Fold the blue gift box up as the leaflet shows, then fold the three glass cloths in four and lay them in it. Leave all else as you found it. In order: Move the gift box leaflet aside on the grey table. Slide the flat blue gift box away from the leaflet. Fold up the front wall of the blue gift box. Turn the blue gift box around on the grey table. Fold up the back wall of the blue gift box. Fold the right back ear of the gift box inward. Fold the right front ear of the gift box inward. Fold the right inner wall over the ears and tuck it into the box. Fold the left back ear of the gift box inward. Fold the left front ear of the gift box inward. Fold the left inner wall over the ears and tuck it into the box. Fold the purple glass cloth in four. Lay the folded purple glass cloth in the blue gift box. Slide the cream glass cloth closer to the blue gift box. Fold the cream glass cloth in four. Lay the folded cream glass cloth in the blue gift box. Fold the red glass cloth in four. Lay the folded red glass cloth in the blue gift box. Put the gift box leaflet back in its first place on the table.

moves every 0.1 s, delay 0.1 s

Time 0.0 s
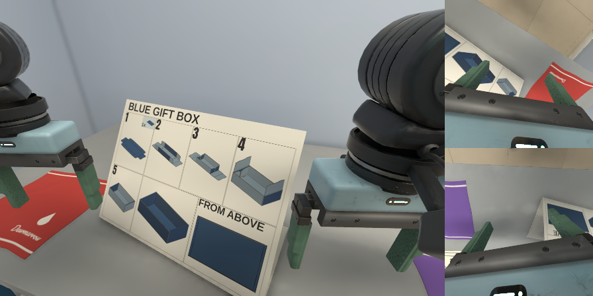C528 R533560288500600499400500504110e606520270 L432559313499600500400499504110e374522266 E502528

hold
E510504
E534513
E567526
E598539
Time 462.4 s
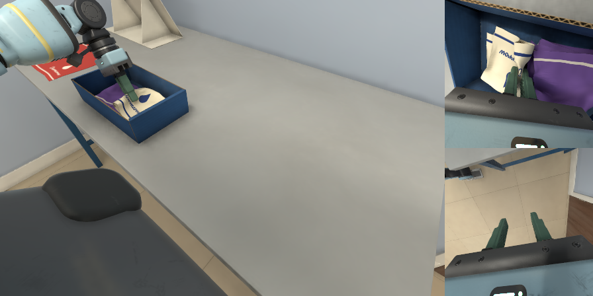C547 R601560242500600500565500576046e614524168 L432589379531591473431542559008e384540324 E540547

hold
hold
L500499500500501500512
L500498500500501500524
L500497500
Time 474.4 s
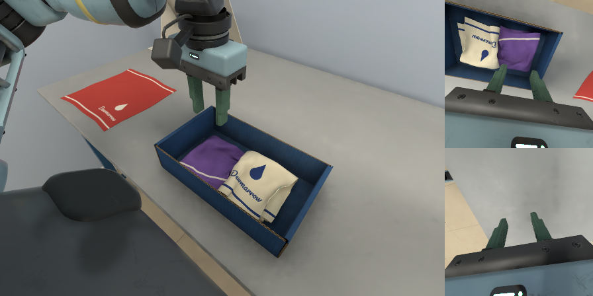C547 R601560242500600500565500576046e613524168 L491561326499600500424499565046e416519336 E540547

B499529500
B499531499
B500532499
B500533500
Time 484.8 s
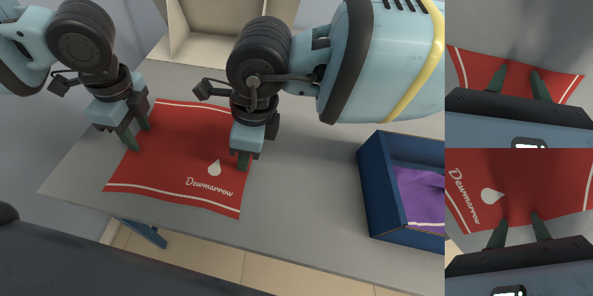C555 R508591306500600500522500598046e579528278 L452591320500600500522500598046e378532296 E514555

R500504500 L500503500
R500503500 L500503500
R500504500 L500503500
R500504500500500500494 L500504500500500500493
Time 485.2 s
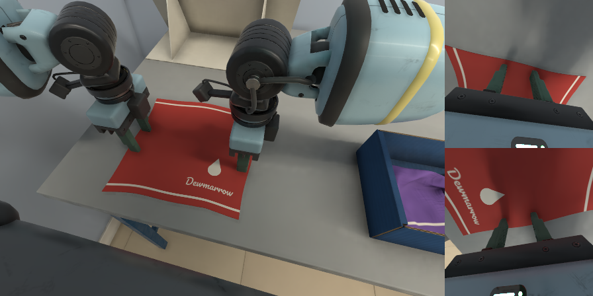C555 R508592306500600500522500597046e579528278 L452592320500600500522500598046e378533297 E514555

hold
hold
R500503501 L500503501
R500503501500500500494 L500503501500500500495
hold
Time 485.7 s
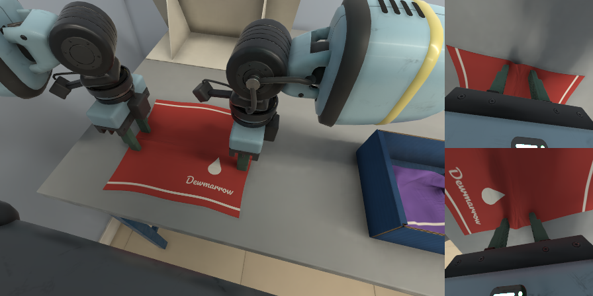C555 R508592306500600500522500597040e579528278 L452592320500600500522500598039e378533297 E514555

R500503500
hold
R500503500500500500494 L500503500500500500493
hold
hold
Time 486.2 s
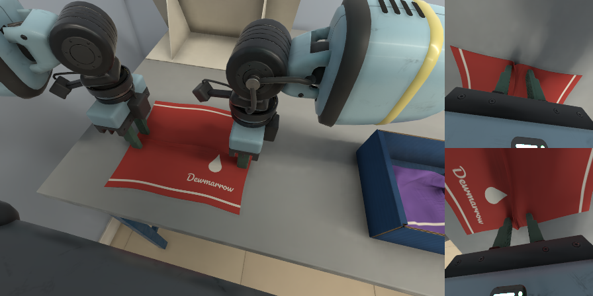C555 R508592306500600500522500597028e579528278 L452592320500600500522500598028e378533297 E514555

hold
R500504500500500500494 L500503500500500500495
hold
R501503501
hold
R500503500500500500494 L500503501500500500493
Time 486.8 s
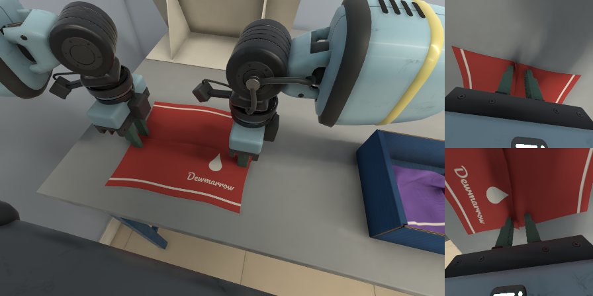C555 R508592306500600500522500598023e579528278 L452592320500600500522500598023e378533297 E514555

R500504500
hold
hold
R501503500500500500494 L500503500500500500494
hold
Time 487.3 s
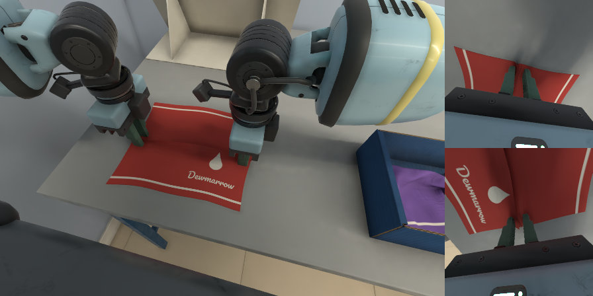C555 R508592306500600500522500598017e579528278 L452592320500600500522500598016e378533297 E514555

R500503501500500500496 L499503501500500500496
hold
hold
R501504501
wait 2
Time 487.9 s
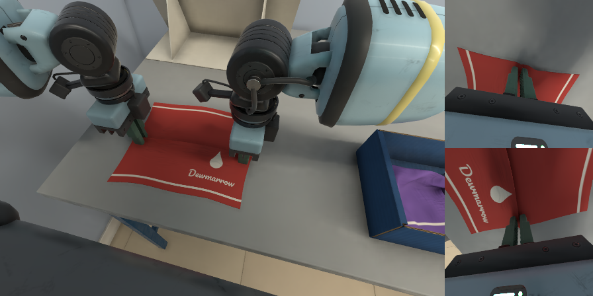C555 R508592306500600500522500598007e579528278 L452592320500600500522500598006e378533297 E514555

R500503501
L500504501
hold
L500503501
R501504501
hold
hold
R500503501
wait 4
R501504500
hold
hold
R501503501
hold
hold
R500504500
hold
hold
hold
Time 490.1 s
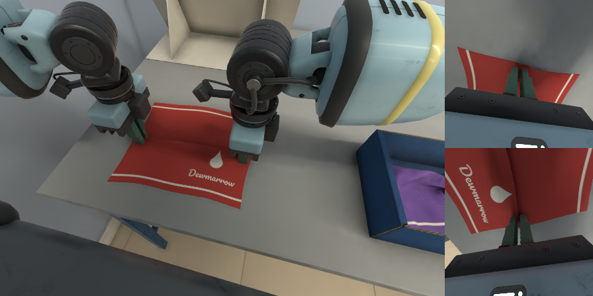C555 R508592306500600500522500598007e579528278 L452592320500600500522500598006e378533297 E514555

R501503500
hold
R500503501500500500495
hold
R501504500
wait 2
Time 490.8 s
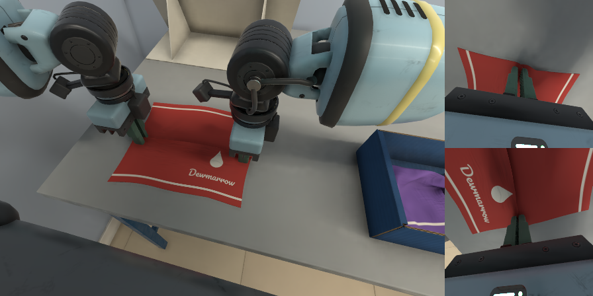C555 R508592306499600500522500598003e580528278 L452592320500600500522500598006e378533297 E514555

hold
R501503501
hold
hold
R500504500
hold
hold
hold
R501503500
hold
hold
hold
R500504500
hold
hold
hold
R501503500
hold
hold
R500504500
hold
hold
hold
R501503500
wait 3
R500499501 L499499500
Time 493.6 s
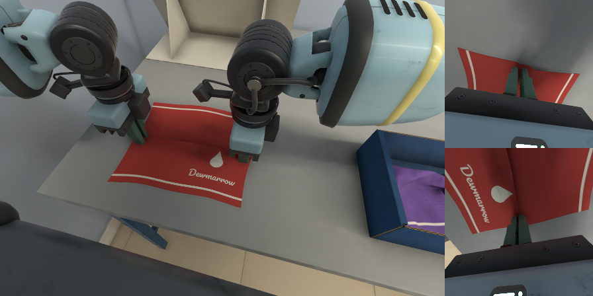C555 R508592306499600501522500598003e580528278 L452592320500600500522500598006e378533297 E514555

R500494501499500499500 L499494500
R500487500 L499487500500500499495
R500483499 L499483500
R500482500 L499482500
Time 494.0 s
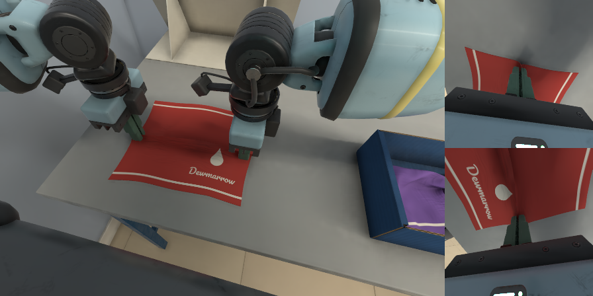C555 R508588306500600500522500598003e579527278 L452588319500600500522500598002e378532296 E514555

R499482500 L499481501500501500500
R498482499499501500500 L499482501
R498482499 L499482500
R498482499 L499482500
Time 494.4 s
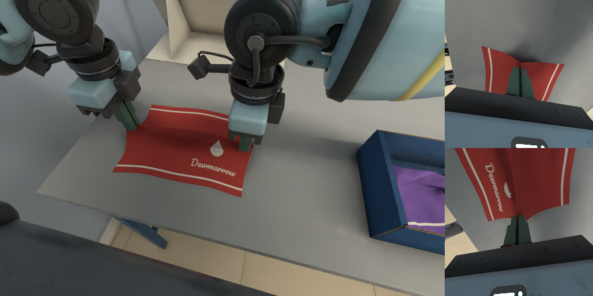C555 R507580306500600499523501597003e579523277 L451580320501600500523500597002e378529295 E514555

R499482499 L499482500499501500500e502489499
R499482499500501500500 L499482500e502489499
R498482500 L499481501
R498482499 L499482501
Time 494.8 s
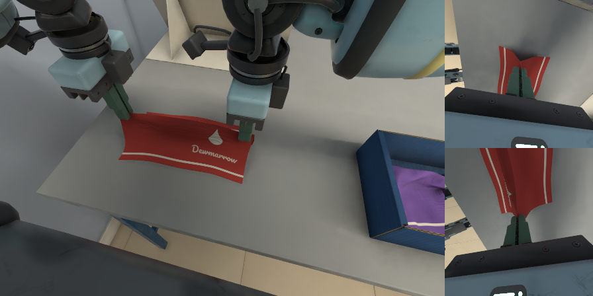C555 R507572306500600499524501597003e578519277 L451572320501600499524500597002e378525295 E514555

R499482499 L499482500500501500500
R499482499 L499482500
R499483499500501500500 L500482500
R499486500 L500486500
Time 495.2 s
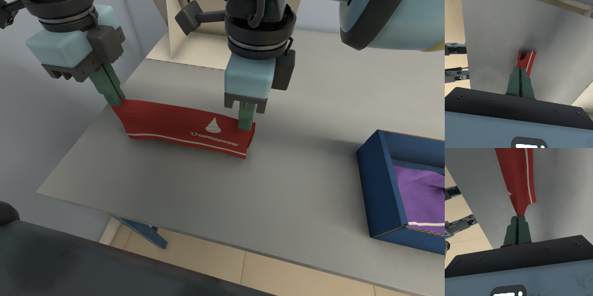C555 R506564305500600499524501597003e577515276 L450564320501600499524500597002e378523295 E514555

R499490500 L500491500
hold
hold
hold
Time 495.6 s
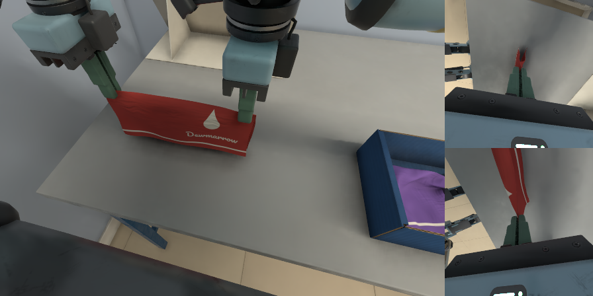C555 R506560305500600499525500597003e576513275 L450560320501600499524501597002e379521295 E514555

R500500500
hold
hold
hold
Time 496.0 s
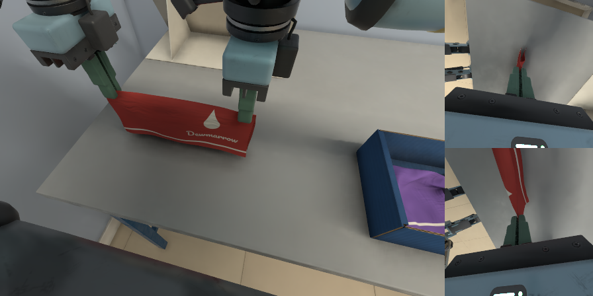C555 R506560305500600499525500597003e576513275 L450560320501600499524500597002e379521295 E514555

hold
hold
hold
hold
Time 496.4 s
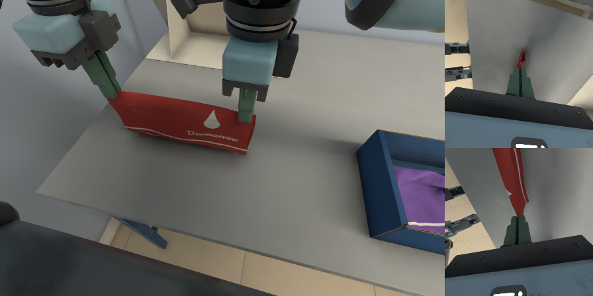C555 R506560305500600499525500597003e576513275 L450560320501600499524500597002e379521295 E514555

hold
hold
hold
hold
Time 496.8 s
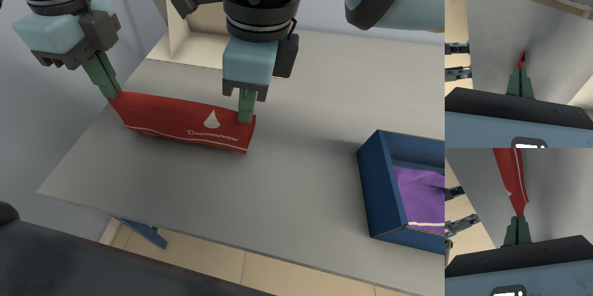C555 R506560305500600499525500597003e576513275 L450560320501600499524500597002e379521295 E514555

hold
hold
hold
hold
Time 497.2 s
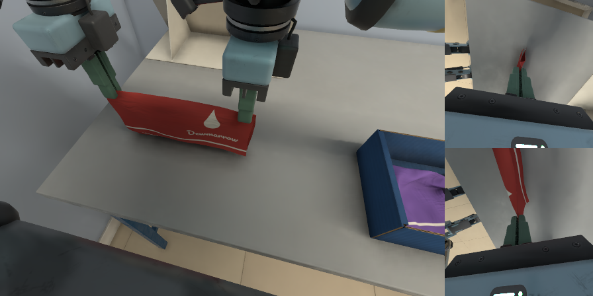C555 R506560305500600499525500597003e576513275 L450560320501600499524500597002e379521295 E514555

hold
hold
R501503503499500500500 L500502504
R501507507498500500500 L500506508499501501500
R501510511497500501500e497506503 L502510511497501501500
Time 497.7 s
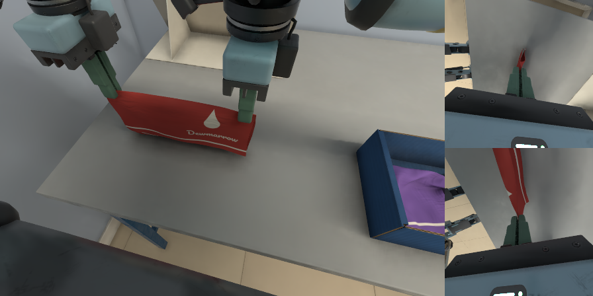C555 R506561306500600499525501597003e576513276 L450561321501600499524500597002e379521295 E514555

R502512513497500501500e497506503 L503513512496500501500
R503513513497500501500 L503514513496500501500
R503514513496500501500 L503514513496500501500
R503514513496500501500 L503513513496500501500
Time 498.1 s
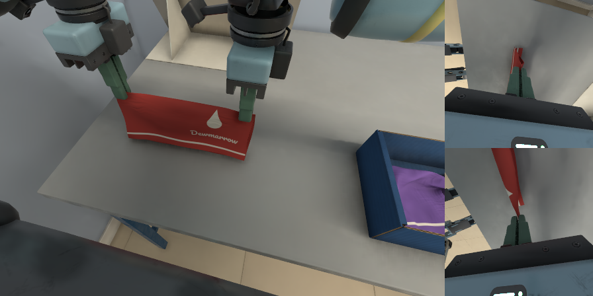C555 R507566311499600494525506597003e575517277 L451566326499600494525506597002e382523298 E514555

R503514513496500501500 L503514513496500501500
R503514513495500501500 L503514513496500501500
R503514512495500501500 L503514512495500501500
R503514512496500501500 L503513512495500501500
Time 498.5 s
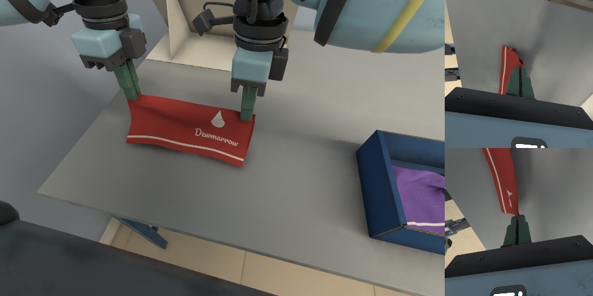C555 R508572317497599487524513596003e572522279 L453572332497599488525513596002e387526302 E514555

R503514513496500501500 L504514512495500501500
R503514513495500501500 L504514513496500501500e512503507
R504513513495500502500 L503514513496500501500
R503513512496500502500 L503513512495500501500
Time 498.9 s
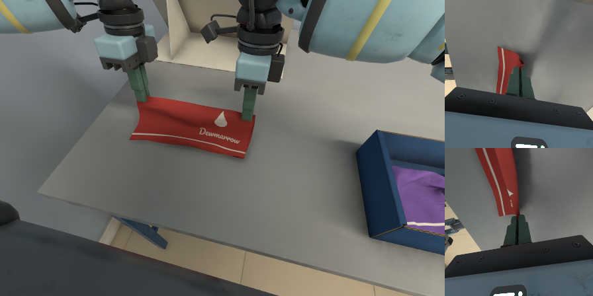C555 R510579322496598480524521595003e568527281 L454579337495598480524520595002e393528305 E514555

R504514512496500501500 L503513512495500501500
R503513513496500500500 L504513513496500501500
R503512514496500501500 L504513514496500501500
R503512514496500501500 L504513514496500501500
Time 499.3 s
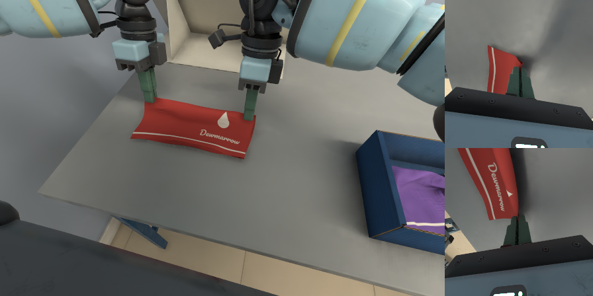C555 R511585328494596473524528593003e563532282 L456584343494596473524528593002e399531309 E514555

R504512514496500501500 L503512514496500501500
R503509511497500500500 L502509511497500501500
R502506508498500500500 L502506507498500501500
R501503504 L501503503
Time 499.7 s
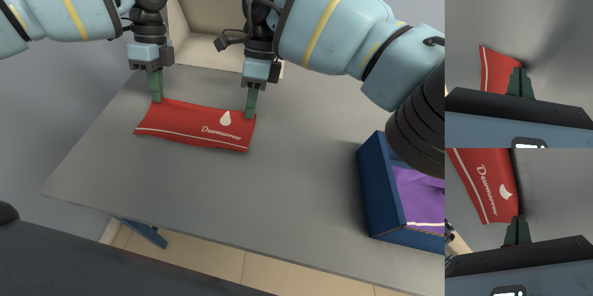C555 R513589334492594467523534591003e553536283 L457589348492594467523534591002e407534312 E514555

L501501501
hold
hold
R500500500500501500513 L500500500500500500513
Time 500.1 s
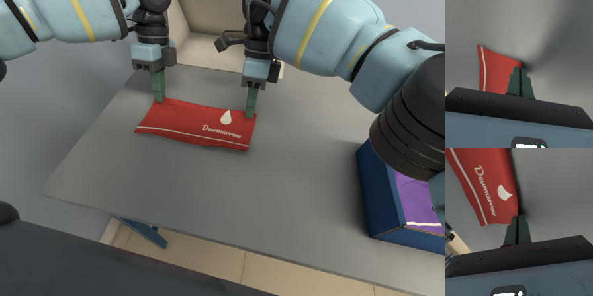C555 R513590335492594467523534591003e550537283 L458590350492594467523534591002e409535312 E514555

L500499500
R500499500
hold
R500499500500499500513 L500499500500500500513
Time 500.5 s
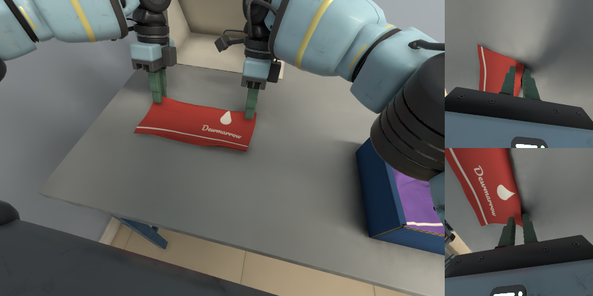C555 R513590335492594467524534591016e550537283 L458590350492594467523534591015e409535312 E514555

R500499500 L500498501
R500497501500500500508 L500497501500500500508
R500495502 L500495502
R500494503 L500493503
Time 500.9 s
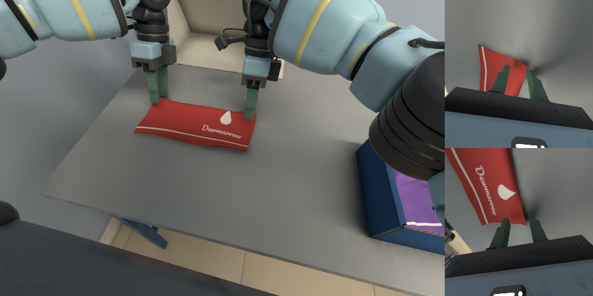C555 R513589335492594467523534591036e549537283 L457589350492594467523534591036e409535312 E514555

L501492504
R500499500 L502491504
L501493503
hold
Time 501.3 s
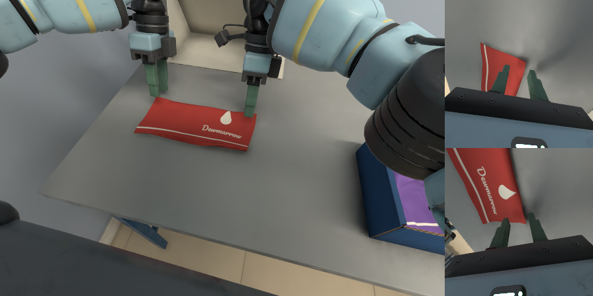C555 R513588336492594466523534591036e548536283 L458585352492594467523534591036e410533313 E514555

hold
L500501500
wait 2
R501491502504500499503 L500496500503499499503e494493498
R503481502508500498505 L500490501506497499505
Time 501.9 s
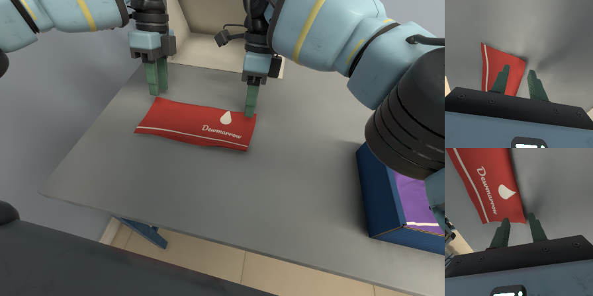C555 R513588336492594466523534591036e548536283 L458585352492594467523534591036e411533313 E514555

R508472499511499498500 L501485501508495499500
R514468495513497498500 L501484501510493499500
R521472488511494499500 L500486500509491500500
R527479480507491500500 L499490498506489500500
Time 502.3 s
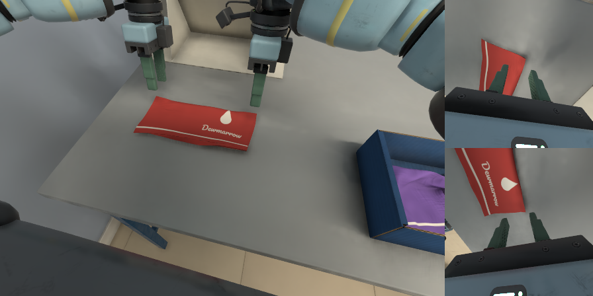C555 R517577335496598482522519596041e562527282 L458579352495597478517523596041e405528310 E514555

R530482476505490500500 L499495497504487500500
R530482476504490500500e541486484 L498498496502487501500
R529482476504490500500e540486480 L498499496501487501500
R530482475504490500500 L498499496501486501500
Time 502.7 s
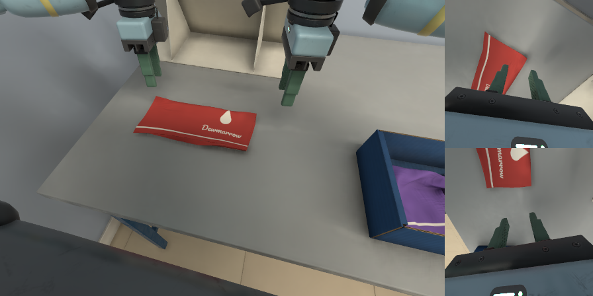C555 R529568326498600492508509599041e583520275 L458576351498599484499516599041e401527309 E514555

R530482476504489499500 L499499496501486501500
R531484477504489499500 L499499496501487501503
R533488478502488500500 L498499496502487501500
R536493478501487500497 L498498496502487501500
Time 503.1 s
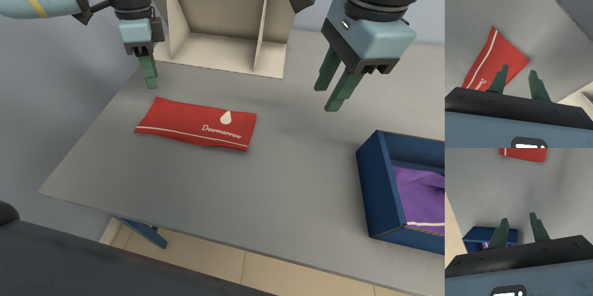C555 R542560315500600499492501600041e599517265 L457576349500599486478514597042e398526307 E514555

R537497479500486500500e518502486 L498498495501487501500e494495496
R538499480500485500500e528503473 L498499495501486501500
R538499480500485500500 L498500496501486501500
R538499479500486500500 L499499496501487501500
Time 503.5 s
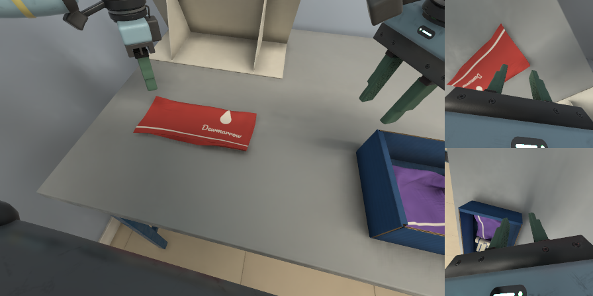C555 R558558306500600500471500596038e613518253 L456576347501599489458510590044e395525306 E514555

R538500480500485500500 L498499496501487501500
R538500480500485500500 L498499496501487501500
R538499480499485499500 L498499496501486501500
R538499480499485499500 L498499496502486501500
